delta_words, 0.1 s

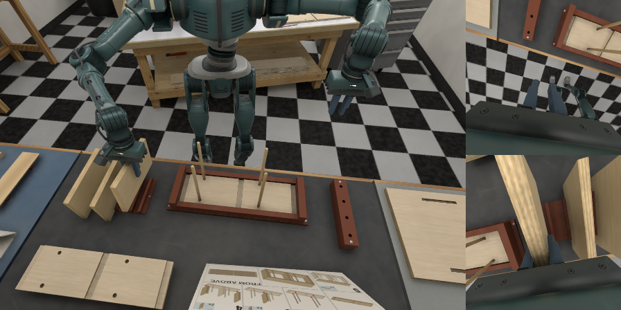R -318 656 420, -2 99 -17, -99 0 11, 18. L 318 482 536, 0 100 0, -100 0 5, 20. Base. Camera 803, 1 80 60, 100 -1 0

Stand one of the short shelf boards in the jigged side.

R right 13 up 37 away 15 tipnear 9 tipleft 1 close 18 L right 0 B500500500
